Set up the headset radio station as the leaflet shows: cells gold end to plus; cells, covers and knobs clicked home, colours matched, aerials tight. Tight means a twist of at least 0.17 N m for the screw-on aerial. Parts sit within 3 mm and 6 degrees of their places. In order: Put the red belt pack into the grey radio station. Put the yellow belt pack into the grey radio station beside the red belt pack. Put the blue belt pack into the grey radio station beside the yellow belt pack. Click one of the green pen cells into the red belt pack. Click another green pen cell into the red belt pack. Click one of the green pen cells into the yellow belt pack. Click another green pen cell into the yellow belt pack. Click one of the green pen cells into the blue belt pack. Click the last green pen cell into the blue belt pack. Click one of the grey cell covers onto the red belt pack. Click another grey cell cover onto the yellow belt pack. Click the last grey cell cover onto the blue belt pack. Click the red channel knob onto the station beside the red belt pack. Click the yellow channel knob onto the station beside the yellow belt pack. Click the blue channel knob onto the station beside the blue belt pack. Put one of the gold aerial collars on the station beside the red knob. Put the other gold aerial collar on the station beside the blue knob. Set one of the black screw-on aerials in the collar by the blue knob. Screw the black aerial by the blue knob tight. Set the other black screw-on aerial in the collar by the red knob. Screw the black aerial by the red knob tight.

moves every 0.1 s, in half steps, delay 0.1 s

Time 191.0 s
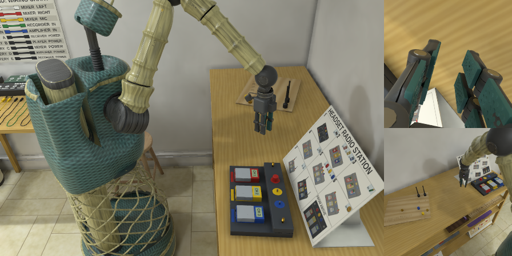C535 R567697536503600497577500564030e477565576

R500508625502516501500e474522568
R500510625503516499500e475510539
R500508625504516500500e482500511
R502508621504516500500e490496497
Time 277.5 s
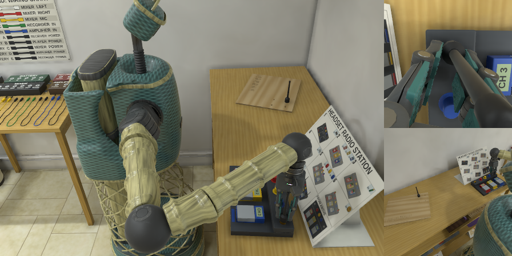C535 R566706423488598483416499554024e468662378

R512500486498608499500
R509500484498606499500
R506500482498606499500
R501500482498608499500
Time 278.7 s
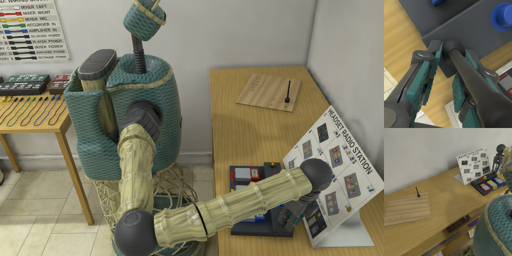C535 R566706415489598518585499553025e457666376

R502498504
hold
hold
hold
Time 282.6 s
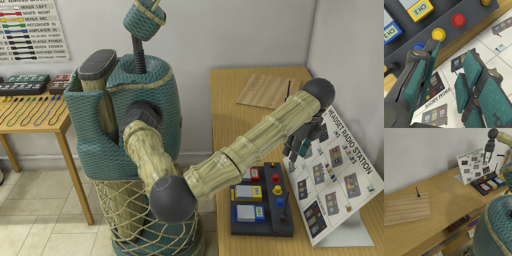C535 R577667457490599514581500558031e488642388

R533508623499480497500e581466547
R535510624498480496500e586472552
R535510624498478496500e587472557
R535508624499480497500e586470563
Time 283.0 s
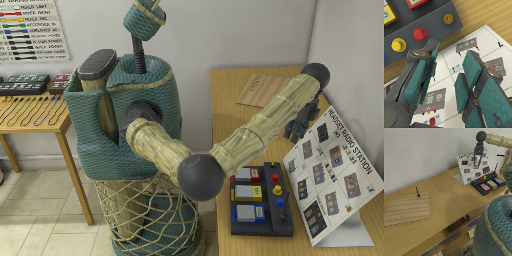C535 R584668483490599510572500570031e506634399

R533508623499480497500e582474566
R533510623499480495500e581476572
R534510621499480495500e581478579
R534508621499480497500e579480583
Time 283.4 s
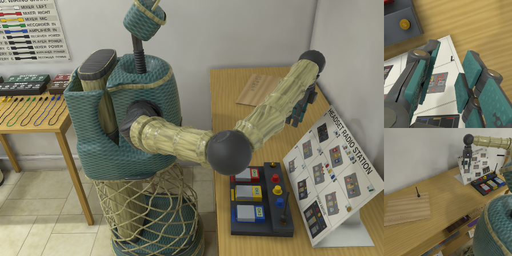C535 R591670509491599506560500580031e524629416

R533508623500480496500e576482588
R533510623500480496500e573486590
R533510623499480495500e571490596
R536510622499480495500e567492601
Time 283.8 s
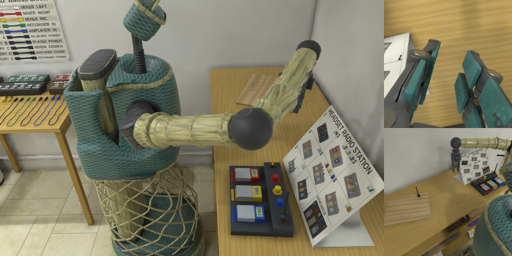C535 R598672536492600504548501588031e540625436

R536508622500480496500e562494605
R535508624500480496500e556498606
R533510623500480496500e553500609
R533510623499478495500e547502610
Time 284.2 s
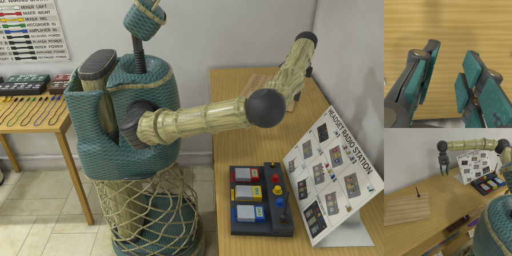C535 R605674562494600501534501594031e552624460

R534508621500478493500e542504612
R536508622501480494500e535506615
R536510622501480494500e531510619
R536512622500480496500e525512621
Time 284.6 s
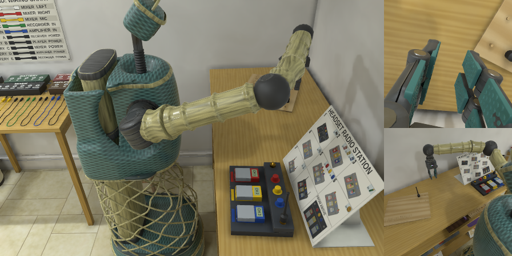C535 R612675588497600500519500598031e560625485

R533514618500484496500e518514617
R531514610501488494500e514516612
R527518594500492496500e509520597
R523522576502494497500e505520579
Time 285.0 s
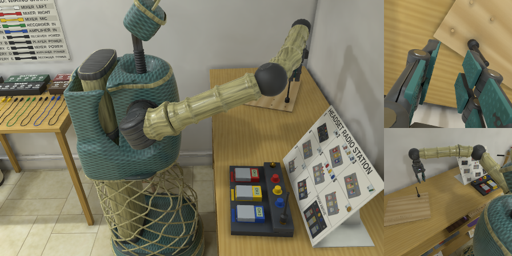C535 R619678613499600499508501600031e563629510

R516528553e504520553
R510528531e505518531
R506518513
R502508504
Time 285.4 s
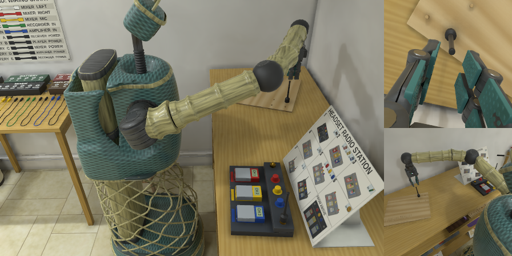C535 R622683623500600500506500600031e563632519

hold
hold
hold
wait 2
R499500497
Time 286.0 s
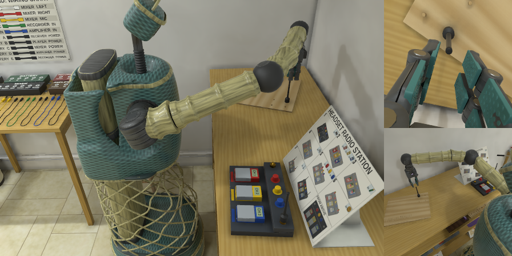C535 R622684623500600500506500600031e563632518

hold
hold
hold
R501508498497502501500
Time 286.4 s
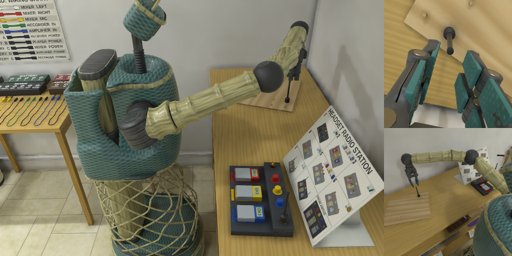C535 R622684623500600500506500600031e563632518

R502520497
R501536498
R498548499e509526492
R498554499e511530493
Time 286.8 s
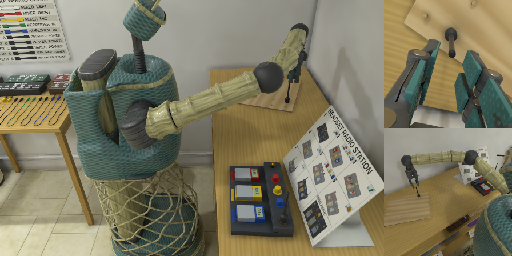C535 R622690622500600499507501600031e565635517

R500552500e508526493
R500554500e507526495
R500552500e507526495
R500546500
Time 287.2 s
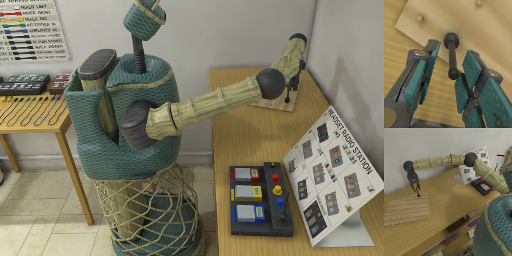C535 R622701622500600499507501600031e566641516

R500538500
R499528502
R497518501
R498508499
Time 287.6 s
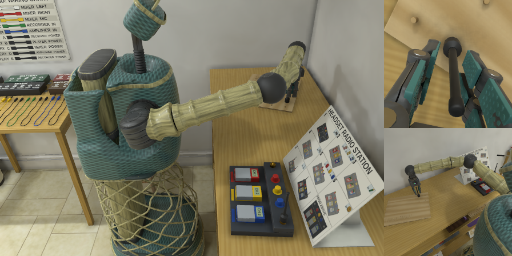C535 R622709622500600499507501600031e567644516

hold
hold
R499500502500500500469
hold
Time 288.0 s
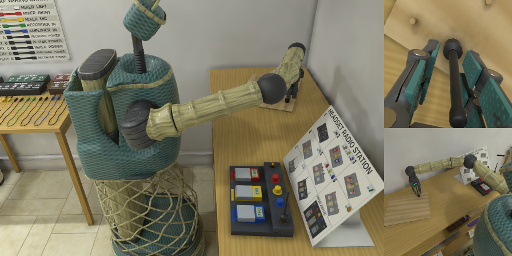C535 R622710622500600499507501600031e567644516

hold
hold
hold
hold
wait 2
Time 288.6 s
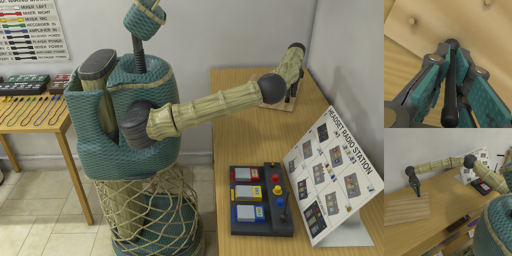C535 R622710622500600499507501600008e567644516

R500484500
R499468497e498490496
R496452491e495482488
R491446476500496500500e494474474
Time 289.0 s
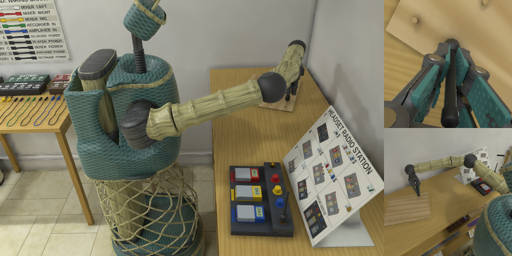C535 R622704621500600499507501600008e567641515

R479448449500480500500e493470440
R467458421500462500500e495478409
R460470401501438503500e494488390
R459480395500418504500e491500384
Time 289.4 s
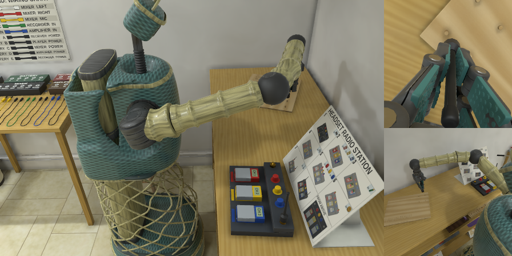C535 R615695606501600500479500598008e565636497

R457488394498408503500e486508384
R456492392497406501500e482512386
R456492392499406502500e478518386
R458494393498406503500e475522391
